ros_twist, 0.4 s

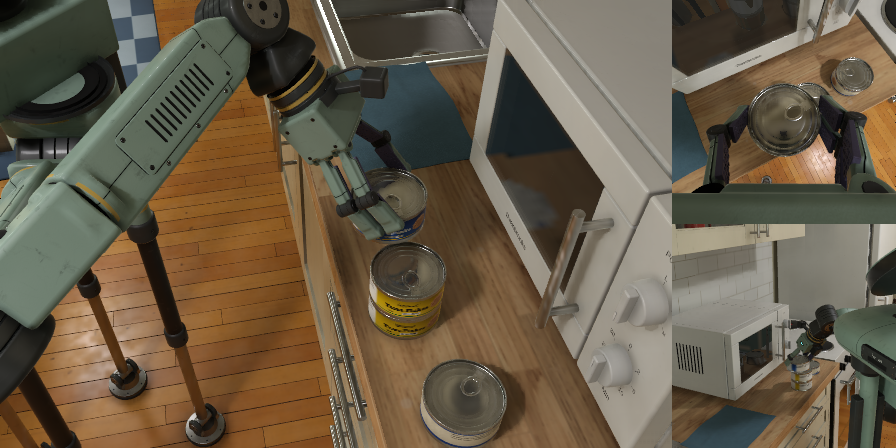R 578 134 141, 59 19 -78, 31 -95 0, 84. Camera 833 -360 664, -38 58 -72, 84 55 0

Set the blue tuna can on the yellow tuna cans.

twist: {linear: {x: 0.027, y: -0.020, z: -0.006}, angular: {x: 0.00, y: 0.00, z: 0.00}}
gripper: {position: 0.060}
